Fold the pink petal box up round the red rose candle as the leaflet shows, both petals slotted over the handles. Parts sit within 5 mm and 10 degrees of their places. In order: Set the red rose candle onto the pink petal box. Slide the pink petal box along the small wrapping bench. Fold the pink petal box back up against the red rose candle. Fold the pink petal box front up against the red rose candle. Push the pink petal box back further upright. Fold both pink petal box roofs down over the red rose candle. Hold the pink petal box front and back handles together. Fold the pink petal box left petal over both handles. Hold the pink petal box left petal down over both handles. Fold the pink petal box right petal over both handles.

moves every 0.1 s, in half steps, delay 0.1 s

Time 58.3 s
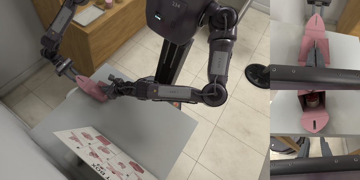C558 R427730405567564461450500414022e439633468 L467715382431561539549500587002e586652339

R507486499
R513472494
R522454489
R530438484
R539432479
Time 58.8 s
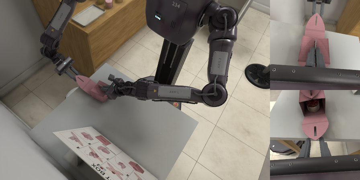C558 R430722403567564461450500414022e437626473 L467715382431561539549500587002e586652339

R547436476
R555444471
R559454466
R564464464
R570474461
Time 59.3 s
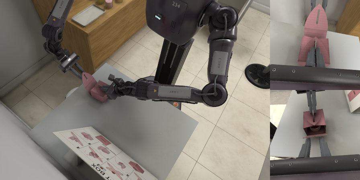C558 R444707395566564461450500414022e437619480 L467715382431561539549500587002e586652339

R570488461500500500500
R567502462
R556510469
R539512479
R521510491
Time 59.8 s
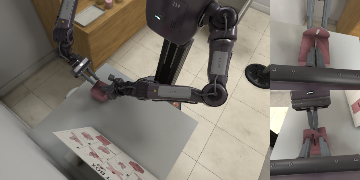C558 R460707385566564462450501414022e437622478 L467715382431561539549500587002e586652339

hold
hold
hold
hold
R500498500500498500500 L501502498
